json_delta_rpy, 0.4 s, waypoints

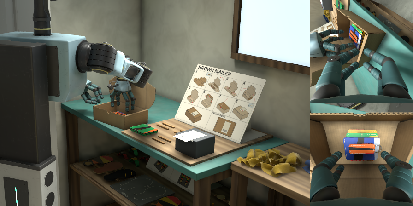R 565 -88 925, 0 0 -100, 38 92 0, 88, tips 19 -52 131, 19 52 131, -19 52 131, -19 -52 131. L 579 56 939, -1 -81 -58, 1 58 -81, 9, tips 19 13 131, 19 -13 131, -19 -13 131, -19 13 131. Base. Camera -1336 -968 1561, 90 34 -28, 35 -93 2

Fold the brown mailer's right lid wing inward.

{"right": {"position": {"x": 1.3, "y": -1.5, "z": 3.4}, "rotation": {"roll": 0.1, "pitch": -0.3, "yaw": 0.4}, "grip": 0.69, "thumb": {"thumb_x": 0.0, "thumb_y": 4.0, "thumb_z": 0.0}, "index": {"index_x": 0.0, "index_y": -6.1, "index_z": 0.5}, "middle": {"middle_x": 0.0, "middle_y": -5.0, "middle_z": 0.5}, "ring": {"ring_x": 0.0, "ring_y": 5.5, "ring_z": 0.5}}, "left": {"position": {"x": -2.3, "y": -6.5, "z": -5.0}, "rotation": {"roll": 0.1, "pitch": 0.0, "yaw": 0.0}, "grip": 0.09, "thumb": {"thumb_x": 0.0, "thumb_y": 0.2, "thumb_z": 0.1}, "index": {"index_x": 0.0, "index_y": -0.8, "index_z": 0.1}, "middle": {"middle_x": 0.0, "middle_y": 0.1, "middle_z": 0.1}, "ring": {"ring_x": 0.0, "ring_y": 0.4, "ring_z": 0.1}}, "base": {"forward": 0.0, "left": 0.1, "turn_left": 0.0}}
